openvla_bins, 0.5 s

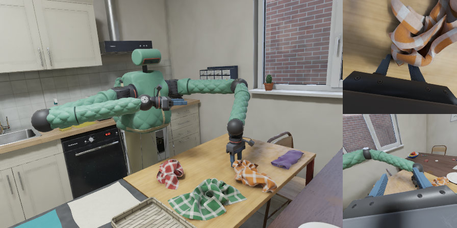R 64 -66 1177, 99 -3 15, 15 21 -97, 69. L 357 271 1195, 9 97 23, -78 21 -59, 48. Base. Camera 707, -8 -97 -23

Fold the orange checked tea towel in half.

128 128 128 128 128 128 160 128 128 128 129 128 128 74 128 128 128
